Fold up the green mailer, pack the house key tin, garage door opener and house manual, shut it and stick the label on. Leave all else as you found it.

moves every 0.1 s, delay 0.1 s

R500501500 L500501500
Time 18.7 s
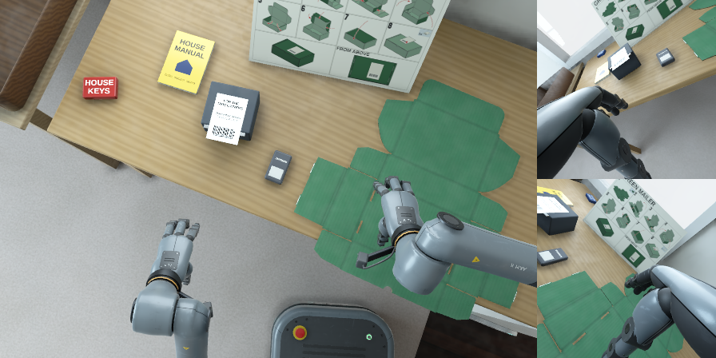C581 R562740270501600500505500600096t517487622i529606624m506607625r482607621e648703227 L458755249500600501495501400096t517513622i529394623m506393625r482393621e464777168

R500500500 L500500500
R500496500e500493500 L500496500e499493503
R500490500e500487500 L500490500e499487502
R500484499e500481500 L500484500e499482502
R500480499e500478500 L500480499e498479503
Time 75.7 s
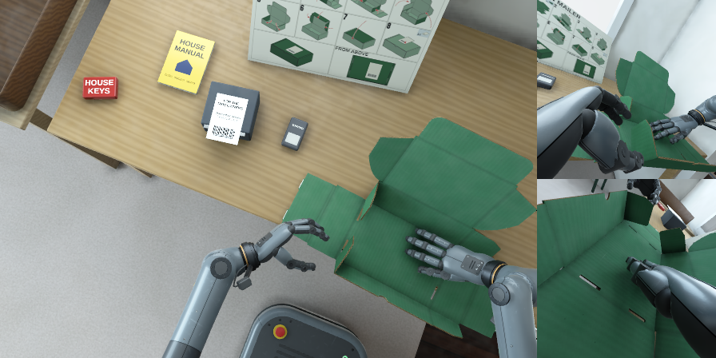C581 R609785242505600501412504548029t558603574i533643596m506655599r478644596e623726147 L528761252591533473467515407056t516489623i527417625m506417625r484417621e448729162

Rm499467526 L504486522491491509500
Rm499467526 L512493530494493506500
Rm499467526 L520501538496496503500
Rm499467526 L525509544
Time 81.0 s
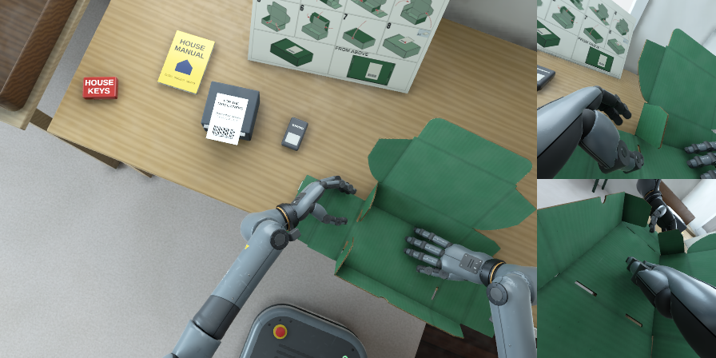C581 R608782243506600500412505548026t558603574i533642598m506649606r478644596e623727147 L547772278589541482479503402056t516489623i527417625m506417625r484414621e458733187

R500509501m499477515 L497508494r501515498
R502511500i500501499m499479513 L497509492
Rm499481512 L497509492
Rm499487509 L498509494
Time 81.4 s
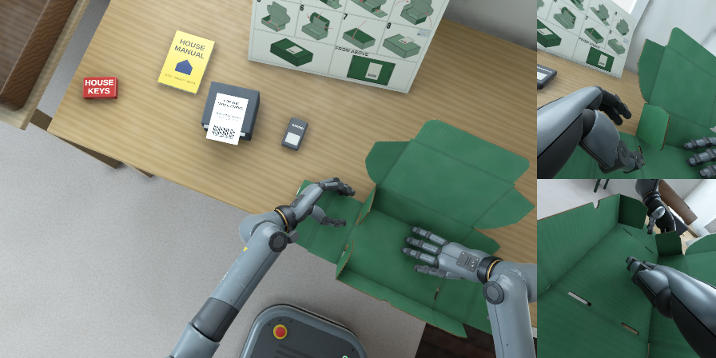C581 R606781243507600499412507547023t558603574i533643597m506642612r478644596e622726148 L546772277589541482479503402056t516489623i527417625m506417625r484417621e457733186

Rm499489508 Lr501515498
Rm499491507 L499509497
Rm499492507
Rm499493506 L500508499
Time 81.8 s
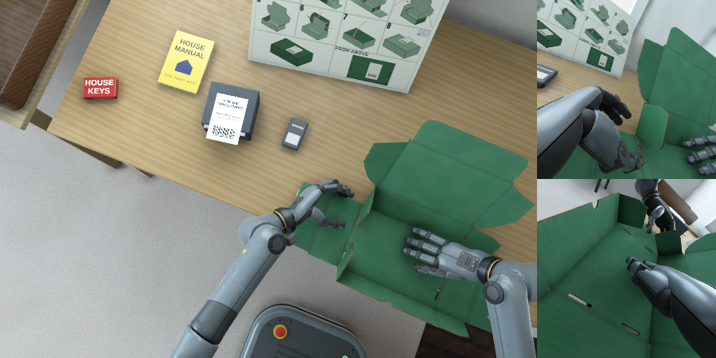C581 R606781243507600499412507547023t558603574i533643596m506643611r478644596e623726149 L546772276589541482479503402056t516489623i527417625m506417625r484417621e457733185

Rm499494505 L503506505
Rm499493506 L502499509496500500500r501515498
Rm499494505 L492484507497500499500
Rm499494505 L480474499499498497500r500505499
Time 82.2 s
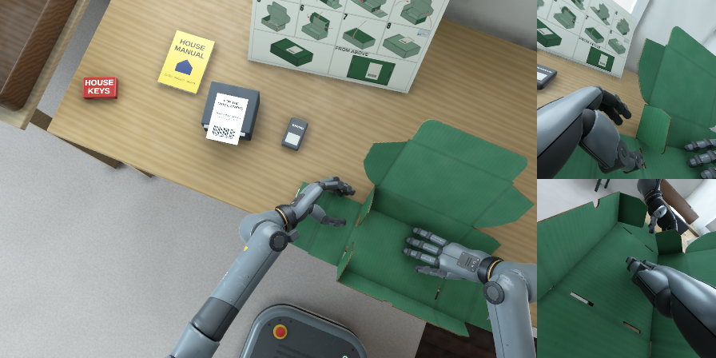C581 R607781243508600498412508547025t558603574i533643596m506646609r478644596e623726149 L547772278589541482479502402056t516489623i527417625m506417625r485424620e457733187

Rm499495505 L474485481500495494500r499490502
Rm499493506 L473501466501493490500r499487502
Rm499494506 L475510457502492487500
Rm499495505 L475513455503491486500r500495500
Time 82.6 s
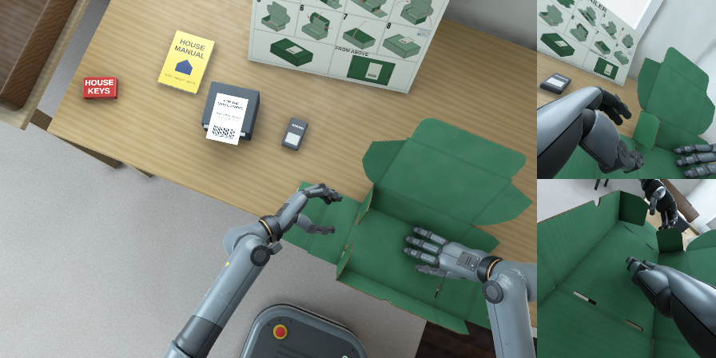C581 R607781243508600498412509547026t558603574i533643596m506648606r478644596e623726149 L537765270593533488486504401055t517489623i527417625m506417625r485422621e451731174

Rm499495505 L474513454503491486500
Rm499495505 L474514454503491486500e518491446
Rm499495504 L475515455503491486500e509487458
R499509500m499496504 L475519461502492488500e507490471
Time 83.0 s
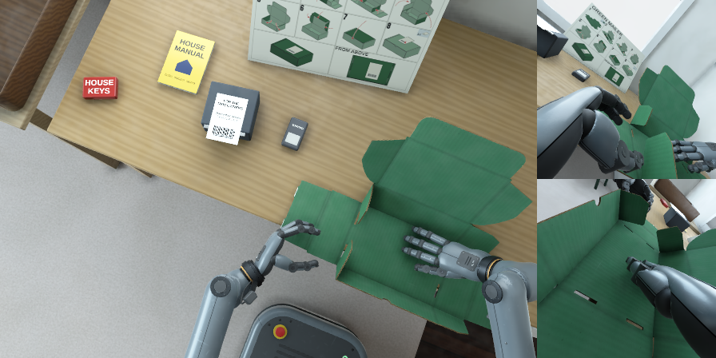C581 R607782243509600497413509548027t558603574i533643596m506650605r478644596e622726149 L526769250599514502501510400055t517489623i527417625m506417625r484417621e458729148

Rm499497503 L477529474502494491500e511498488
Rm499496504 L482538488501497494500
Rm499496504 L487546500500499497500
Rm499496504 L492547510
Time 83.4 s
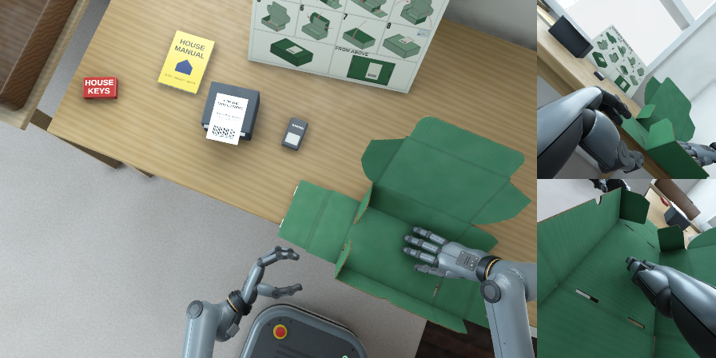C581 R607782243509600497413510548028t558603574i533643596m506652602r478644596e622726149 L516782238599500512512512401055t517489623i527417625m506417625r484417621e464730146

Rm499496505 L502536520
Rm499495506 L509522525
Rm499495506 L510506525
Rm499494507 L507493520
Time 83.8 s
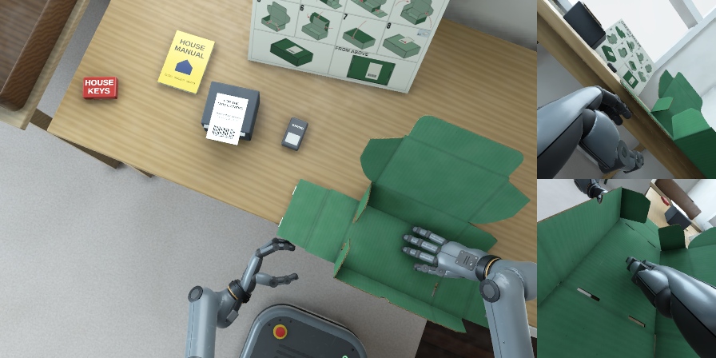C581 R607782243510599496413510548029t558603574i533643596m506654600r478644596e622726149 L516793246599499512512512401055t517489623i527417625m506417625r484417621e468735158

Rm499494507 L502481511500500502500e489495487
Rm499494507 L500472503500499502500e484491476
Rm499494507 L501469500499499503500
Rm499494507 L505467500500501503500
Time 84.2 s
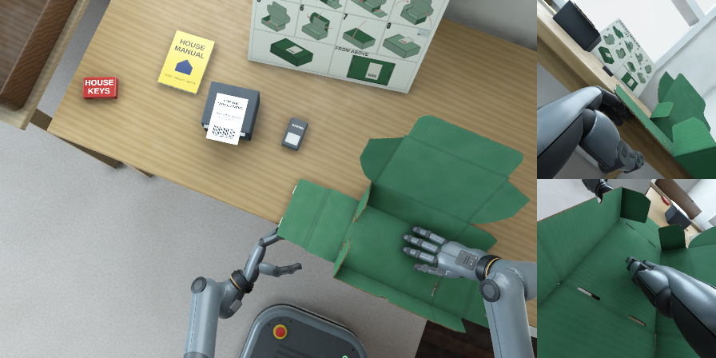C581 R607782243510599496413510548029t558603574i533643596m506654600r478644596e622726149 L518786250599502512512512401054t517489623i527417625m506420625r484417621e465734155

Rm499494507 L509468498502505504500m500497500e486491483
Rm499494507 L512471496503509504500i500500499e483492492
Rm499494507 L515475496504512504500e479493503
Rm499494506 L516479496505514505500e477494511
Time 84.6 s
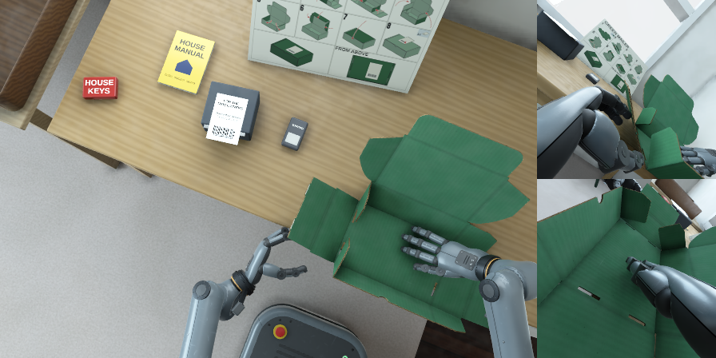C581 R607782243510599496413511548029t558603574i533643596m506655600r478644596e622726149 L521772249600508506505514401055t517489623i527418625m506417625r484417621e458730149

Rm499494507 L518482495506516505500m500501500e479496516
Rm499493507 L519484494507517505500e481497519
Rm499491509 L521487494507517505500e484498522
Rm499491509 L523491494507516505500i500500501e487499524
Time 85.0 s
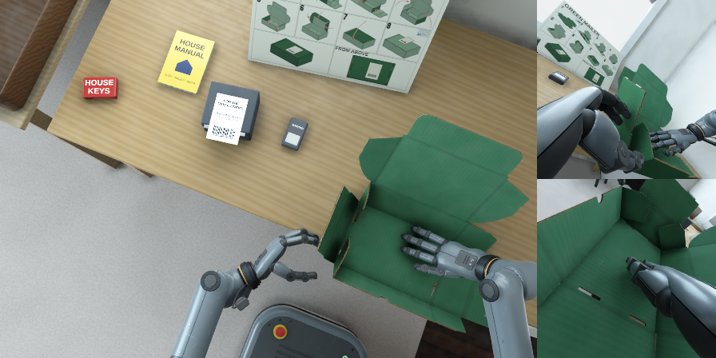C581 R607782243510599496413511548029t558603574i533643596m506655599r478644596e622726149 L529763246597516484481522404055t517489623i527417624m506417625r484417621e449728155

Rm499491510 L525493494508515505500
Rm499491509 L524496494507514505500
Rm499491510 L520500494505510504500
Rm499491510 L515502495503505503500
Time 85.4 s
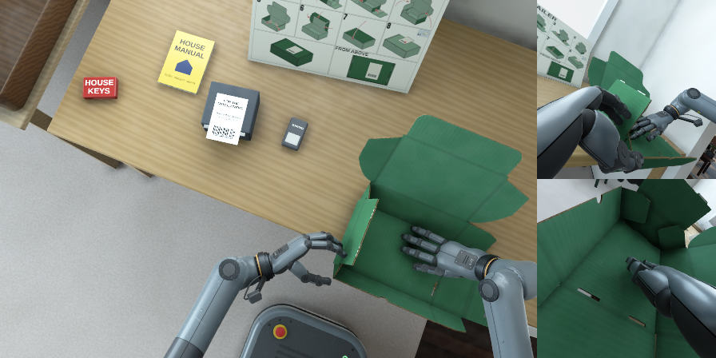C581 R606782244510599496413511548029t558603574i533643596m506654600r478644596e622726149 L539759242590526465458529414055t517489623i527417625m506418625r484417621e446728165

Rm499491510 L509502497
Rm499491510 Lm500499500
Rm499491509 L502502500500501500500
Rm499491509
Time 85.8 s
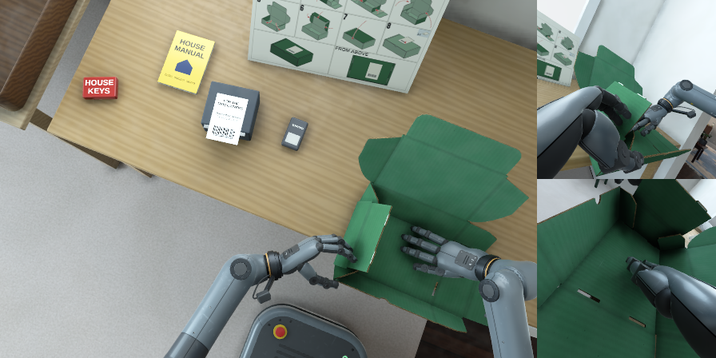C581 R606782244510599496413510548028t558603574i533643596m506653601r478644596e622726149 L542760241588529462453531417055t517489623i527417625m506419624r484417621e446729167

Rm499491509 L501502501m500498501
R502508499m499491509 L497502502499498499500t500504500i500496500m500494501r500496500
R502511499m499491509 L484503506496492497500t500509500i501491500m500486501r499490500
R501514498m499491509 L474505510493486495500t500514500i501486500m500479500r499486500
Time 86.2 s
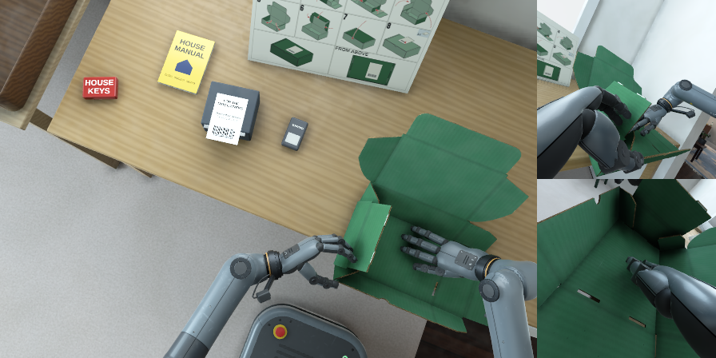C581 R607782244510599496413510548028t558603574i533643596m506653601r478644596e622726149 L542759241588529462454531417056t516490623i527417625m506417624r484416621e446729167

R501516498m499490511 L472508510493484494500t500517499i501486500m500480499r499487500
R501517499m499488512 L474511508493484494500t501515498i502482497m500487499r499489500
Rm499488513 L474514506492484494500i501486496m500495500r499492500
R499514499i500499501m499486514r500501500 L474515503494486495500i501493497r499493500
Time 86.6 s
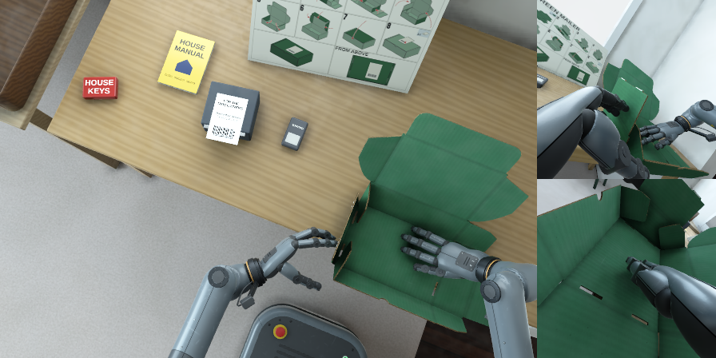C581 R607784243508600499413507548030t558603574i533644595m506656597r478644596e622726149 L530762245597517483479524405096t517510622i529394624m506393624r483399621e450728154

Rm499487514 L479510494499493497500t500502500i500501500
Rm499486514r500499501 L486503485504501500500
Ri500499502m499487514 L496495480507507505500e486489490
Rm499486514 L504489479509510509500i500498499e478486493
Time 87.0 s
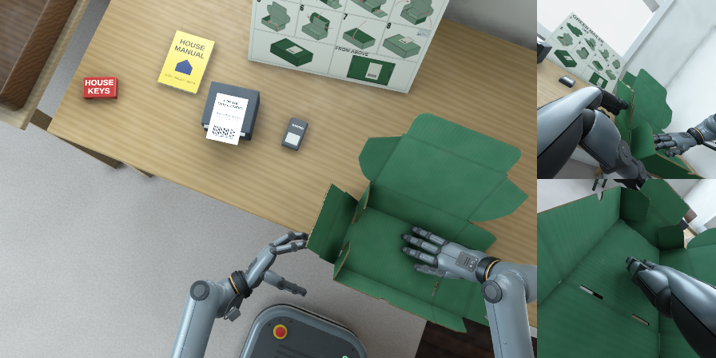C581 R607784244507600499413506548030t558603574i533643596m506655598r478645597e622727148 L522764240598515490486525404096t517513622i529396624m506393625r482393621e450725147

Rm499487514 L508484480509511511500i500497499
R500513499m499486515 L510483484508511512500
Rm499486515 L510485492508510513500
Rm499485516 L510489499507509514500
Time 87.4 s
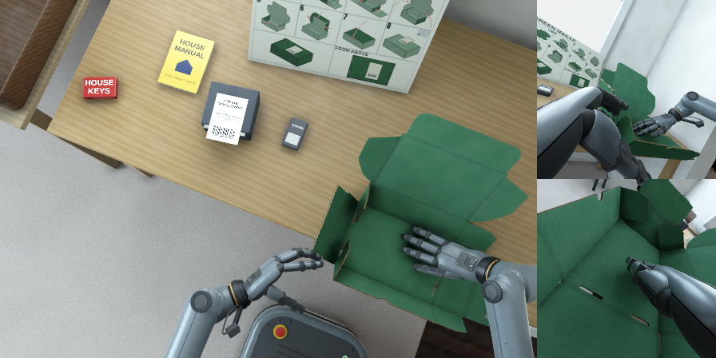C581 R607784244507600499413506548030t558603574i533643596m506655598r478644597e622727148 L524758232593531479469533411096t517513622i529396624m506393625r482393621e442720146

Ri500499500m499484516 L510492506507509514500
Ri500499500m499483517 L510493511506509514500
Ri500499500m499482517 L510494513506509515500r500497499
Ri500500499m499482517 L509494513507509515500r499494498
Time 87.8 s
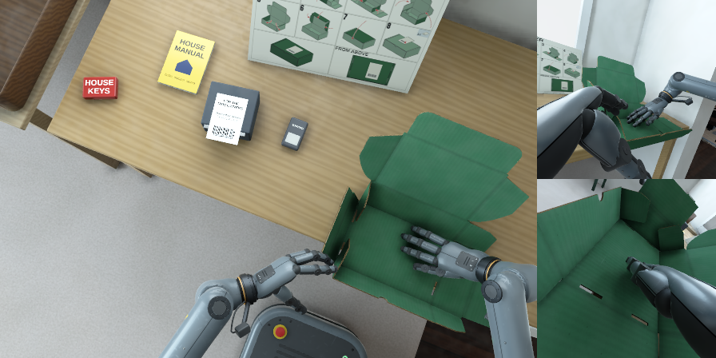C581 R607784244507600499413506548029t558603574i533642597m506655599r478644597e622727149 L528754232580552471450533420096t517513622i529395624m506393625r482397622e431716155

Ri500500498m499482517 L510493513507509515500
Ri500500498m499482517 L511493513507508514500r499492497
R501515494i500500498m499481518 L511494513507508514500r499490497
Ri500501497m499481518 L512494513507509515500m500498499r499489496
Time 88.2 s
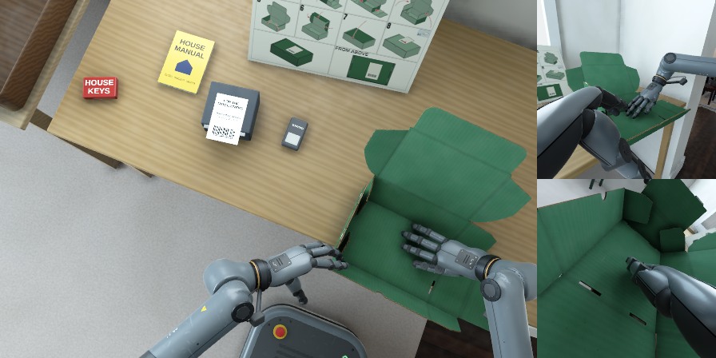C581 R606784245507600499414506550029t558603574i533642597m506655599r478644597e622727149 L531751236562572467433526431096t517513622i529395624m506394625r483399622e425712171

R501515493i500501496m499480519 L512494514507509515500r499488496
Rm499480519 L512494514507508515500m500498499r499487496
Ri500501496m499479520 L512495514507508515500m500497499r499485496
Ri500501496m499478521 L512496514506508515500m500496499r499485495
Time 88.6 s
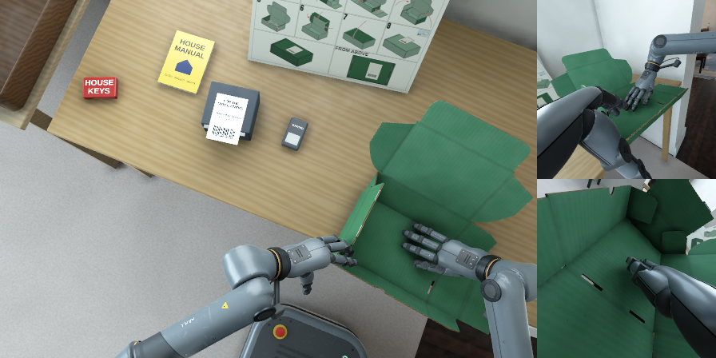C581 R607783245507600499414506551031t558603574i534645593m506656598r478644597e622727149 L535748239540586469420517443096t517513622i529395624m506395625r483398622e426711186

Ri500499499m499478521 L513498514506507515500r498484495
Ri500498501m499477522 L515500512505504515500m500495499
R499518493i500498503m499476522 L518504507502499514500m500493499
Ri500498505m499475523 L523507503500493514500m500490498
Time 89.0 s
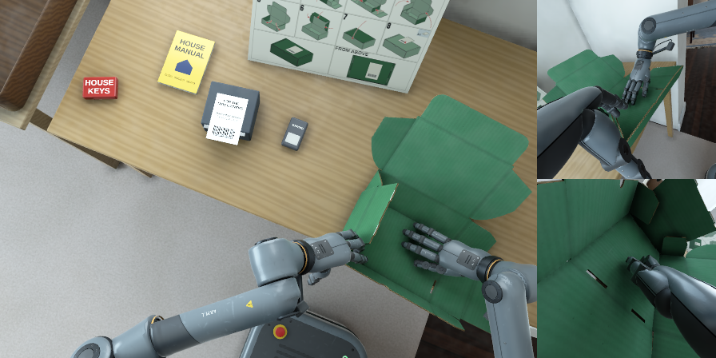C581 R607783245506600500415505552032t558603574i534646588m506657597r478644597e622727149 L539745243518595476412504453096t517513622i529395624m506398625r481387619e431711200

Ri500497506m499474523 L527511501499488514500m500489498r500497499
Rm499473524 L529512500498485513500m500485497r500503501
Ri499496506m499472524 L530511498498484512500m500480496r501509503
Ri499496506m499471524 L531510497499484512500m500473495r501509503
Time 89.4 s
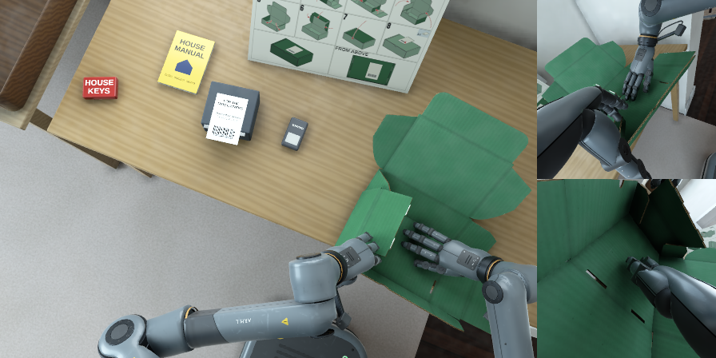C581 R607783245506600500415505552031t558603574i534646591m506656598r478644597e622727148 L549747240502597478422488439093t517513622i529396624m506409626r481385618e447719210

Rm499471524 L532510497500484512500m500468494
Ri499496506m499471524 L533511498500484511500i501491497m500465493
Ri499496506m499471523 L535513498498485510500i501486496m500462493
Rm499471522 L535517498496486508500i502482494m500459491
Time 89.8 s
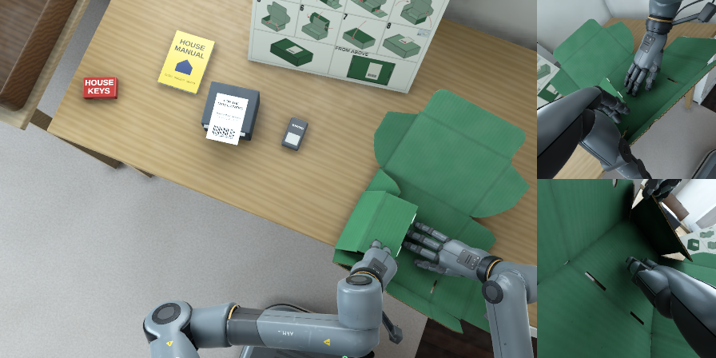C581 R607782246506600501415504553030t558603574i534645593m506654601r478644597e622727149 L557749236492597478440478423087t517513622i528406627m506412625r482393621e461723214

R499522491i499495506m499472521 L534525498493487504500i502479493m500456490
R498522490i499496505m499473520 L529532500491488501500i502476492m500453488
Ri500499501m499477517 L521535502491490499500i502480492m500457486
R497519494i500502497m499478517 L513540502491493499500i502483492m500460486
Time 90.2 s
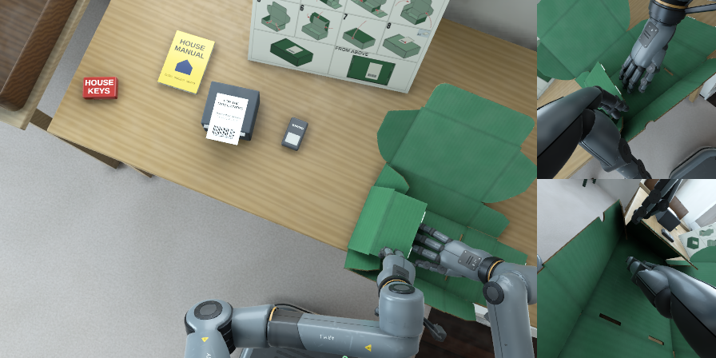C581 R608783245506600500415505553024t558603574i533640600m506648606r478644597e622727148 L570757233489594469462467414096t517513622i529395624m506398624r482389619e479727213

Ri500503497m499479516 L508547504r501506503
R503506506499500501500i500502497m499480515 L502502507498501500500t500498501i501487494m500464487r501509504 B500500500
Ri500501499m499481515 Lr501512506
Rm499483512 L503503509i500498499m500477489r501509503
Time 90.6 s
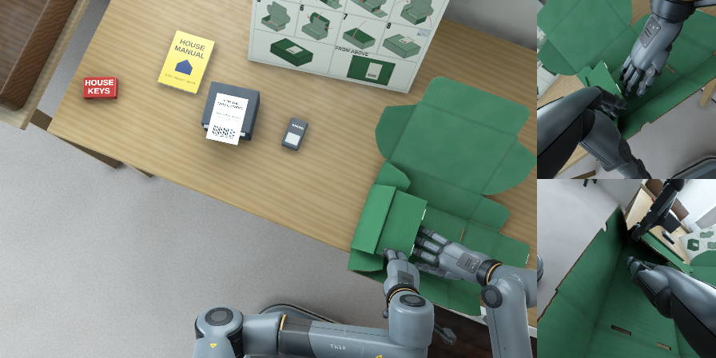C581 R607782244504600503416502554023t558603574i533643597m506643611r478644597e621727147 L571759231488596476468473409096t517513622i530389621m506386623r482390619e481728213

Rm499486509 Li499507503m500488493r500502501
Rm499488508 Li499509504m500492495
Rm499491507 Lm500495497
Rm499494505 Li500502501m500499499r500499499
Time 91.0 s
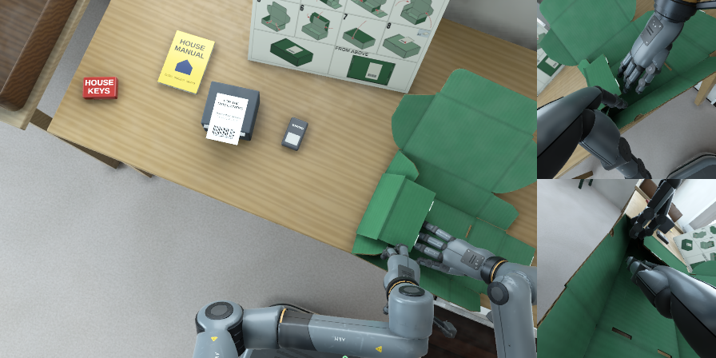C581 R608781246504600503416501555021t558603574i533643596m506639614r478644597e622727147 L571759233489595471466469411096t517511623i529394623m506373618r482397622e480728213

Rm499496503 Lm500503500r500499499
Rm499497502 Lm500506502r500498499
Rm499498501 Lm500509503
Rm499499501 Lm500511504
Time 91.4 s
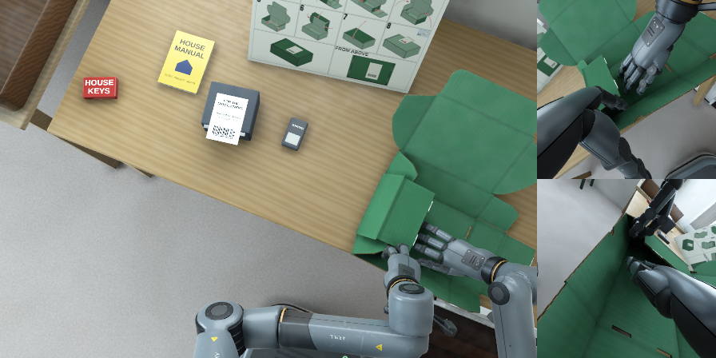C581 R608782246504600503416502554023t558603574i533643596m506642612r478644597e622727147 L572759233490595470466468412096t517511623i529396624m506378619r482396621e480728213

Rm499500500 Lm500513504
Rm499501500 Lm500512504
Rm499500501 Lm500509502
Rm499500500 Lm500505501
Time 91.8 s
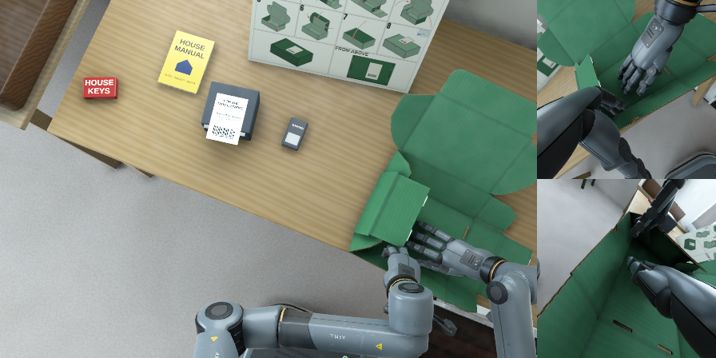C581 R608783246504600502415503553026t558603574i533643596m506648607r478644597e622727148 L572759234490595469466468412096t517511623i529396624m506395625r482396621e480728213

Rm499500500 Lm500501500
Rm499499500 Lm500498500
Rm499499500
Rm499500500
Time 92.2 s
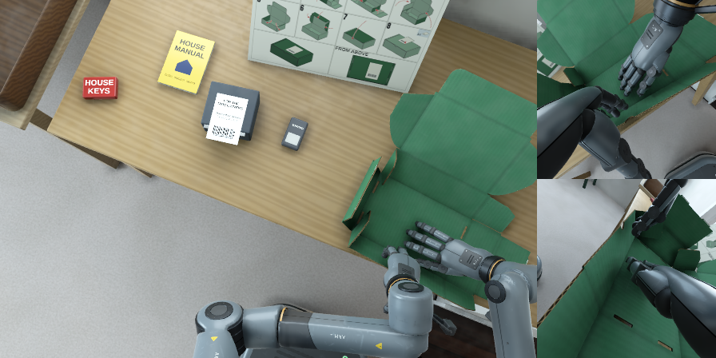C581 R608783246505600501415504553027t558603574i533643596m506651604r478644597e622727148 L572759234490595469466467412096t517511623i529396624m506397625r482396621e480728213

Rm499501499
Rm499500500
Rm499500500
Rm499499501
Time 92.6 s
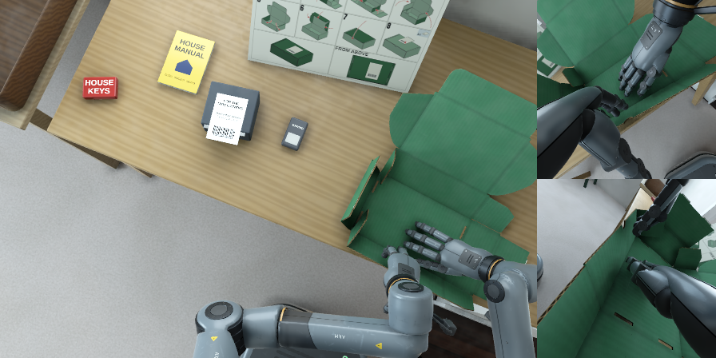C581 R608783246506600500415505553029t558603574i533643596m506653601r478644597e622727148 L572759234490594469466467412096t517511623i529396624m506396625r482396621e480728213

Rm499499501
Rm499499502
Rm499499502 L500501500
R502498499m499498502 L500500500t500502499i500498499m500497499r500497500
R505489498m499496504 L500498501
